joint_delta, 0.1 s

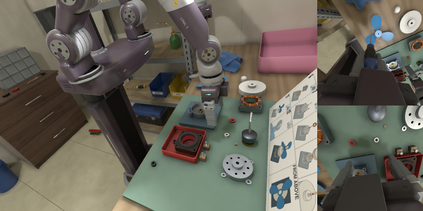R joints -15 40 31 83 -2 23 17, 471 -82 94, 5 0 -100, -2 -100 0, 94. L joints 11 -5 40 108 0 37 40, 352 243 256, 0 0 -100, 77 -63 0, 29. Torso joints 804. Base. Camera 584 -545 497, -49 66 -57, 87 43 -24

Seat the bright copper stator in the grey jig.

R454562460419497545543501 L500500500500501501499472 B500500500
